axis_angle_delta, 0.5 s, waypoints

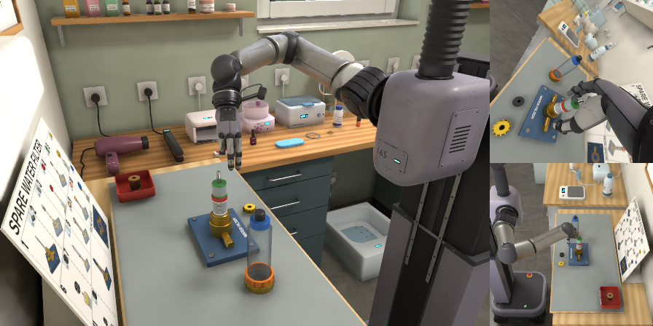R 414 -163 190, 1 0 -100, 33 94 0, 53, tips 12 6 105, 20 71 105, 5 72 105, -8 34 56. Base. Camera 652 501 533, -33 -83 -45, -93 37 -1

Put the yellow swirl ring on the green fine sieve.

position: -5.3 -3.8 -12.8; rotation: 0.00 0.01 1.00 15.2; gripper: 5.3; thumb: 0.0 0.0 0.0; index: 0.0 0.0 0.0; middle: 0.0 0.0 0.0; ring: 0.0 0.0 -0.1
base: 0.0 0.0 0.0
